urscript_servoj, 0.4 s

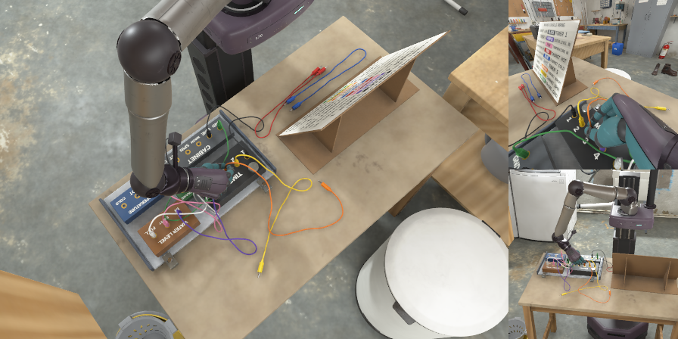R joints 62 75 -6 85 41 70 -116, 266 -248 78, -32 53 -79, 86 51 0, 0, tips 17 39 124, 17 55 125, 7 45 63, -10 41 56, -22 42 51. Torso joints 862. Base. Camera 698 -431 1149, -33 20 -92, 63 78 -5
servoj([1.0908, 1.3039, -0.1061, 1.4781, 0.7192, 1.2223, -2.0258])
rq_move(255)
set_thumb([0.017, 0.039, 0.124])
set_index([0.017, 0.055, 0.125])
set_middle([0.007, 0.045, 0.063])
set_ring([-0.010, 0.041, 0.056])
set_little([-0.022, 0.042, 0.051])
set_torso([0.862])
set_base([0.000, 0.000, 0.0000])

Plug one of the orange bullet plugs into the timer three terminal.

servoj([1.0956, 1.3220, -0.1058, 1.4713, 0.7187, 1.2105, -2.0347])
rq_move(254)
set_thumb([0.016, 0.051, 0.120])
set_index([0.018, 0.044, 0.121])
set_middle([0.007, 0.046, 0.063])
set_ring([-0.010, 0.043, 0.056])
set_base([0.000, 0.000, -0.0002])
